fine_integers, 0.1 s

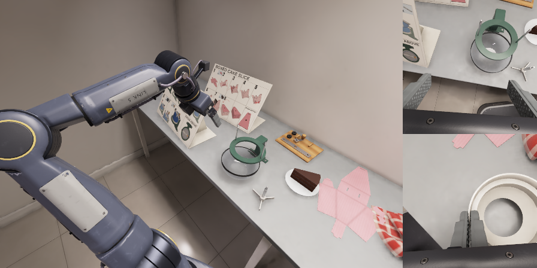R 384 -326 89, 42 27 -86, 53 -85 -1, 3. L 460 330 359, 49 -8 -87, -17 -98 -1, 110. Base. Head 35 42. Camera 40 48 728, 61 43 -67, 57 -82 0
38439,-32604,8931,-27866,-7939,-7482,270,46006,32953,35888,29856,-2643,7972,11000,0,0,0,6121,7315

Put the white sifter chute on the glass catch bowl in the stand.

39209,-30687,12911,-27825,-8056,-7450,0,45966,32944,35843,29851,-2639,7979,11000,3,11,4,6116,7315
